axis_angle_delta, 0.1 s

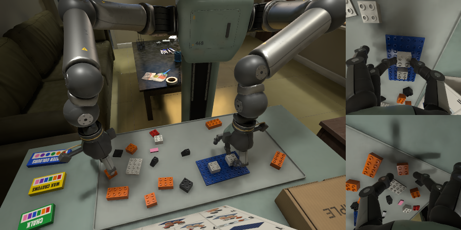R 592 -413 64, -3 -3 -100, -76 -64 5, 43, tips 0 -31 145, 23 102 129, 0 30 146, -23 98 133. L 577 5 52, -2 0 -100, 97 24 -2, 25, tips 0 23 144, 23 -79 145, 0 -20 146, -23 -78 145. Base. Camera 937 -195 560, -76 1 -65, 4 100 -3

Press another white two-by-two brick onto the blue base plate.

right position: 0.0 0.0 0.0; gripper: 4.4; thumb: 0.0 0.0 0.0; index: 0.0 0.0 0.0; middle: 0.0 0.0 0.0; ring: 0.0 0.3 -0.3
left position: 0.0 0.0 -0.1; gripper: 1.0; thumb: 0.0 -2.6 -1.1; index: 0.0 0.1 0.1; middle: 0.0 3.8 -2.0; ring: 0.0 0.0 0.0
base: 0.0 0.0 0.0
